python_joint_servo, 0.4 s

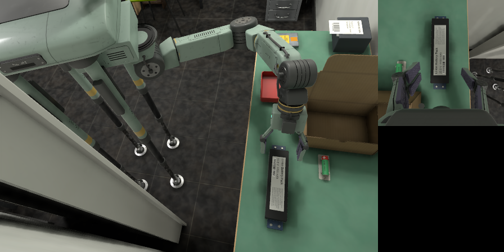R joints -9 88 68 98 -100 -88 19, 598 -405 99, -14 -41 -90, -95 32 0, 90. Torso joints 582. Base. Camera 405 -679 813, -8 50 -86, 98 -12 -17
arm.servo_j([-0.165, 1.536, 1.179, 1.706, -1.744, -1.538, 0.332])
arm.gripper.move(0.090)
torso.move(0.582)
base.move(0.000, 0.000, 0.000)

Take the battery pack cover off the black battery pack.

arm.servo_j([-0.031, 1.534, 1.233, 1.631, -1.687, -1.478, 0.292])
arm.gripper.move(0.076)
torso.move(0.584)
